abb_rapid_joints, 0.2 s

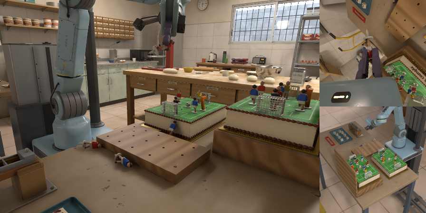R joints 3 10 30 92 -78 97 -30, 517 48 298, 34 -59 -73, -46 57 -68, 9. Torso joints 435. Base. Camera 864 -382 286, -62 73 -27, 76 65 1
MoveAbsJ [2.8,9.6,29.8,92.4,-78.1,96.6,-29.9], vmax, fine, tool0;
g_MoveTo 8.8;
Set_torso [435.2];
Set_base [0.0,0.0,0.0];

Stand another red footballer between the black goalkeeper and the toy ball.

MoveAbsJ [1.9,6.3,32.3,97.1,-74.0,84.8,-8.5], vmax, fine, tool0;
g_MoveTo 0.0;
Set_base [0.0,0.1,0.0];
